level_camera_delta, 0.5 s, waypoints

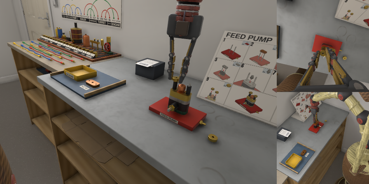R 137 191 524, 0 100 0, 92 0 -40, 23. Camera 1194, 3 45 89, 100 -6 0

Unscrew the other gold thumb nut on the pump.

R500500499500372500489
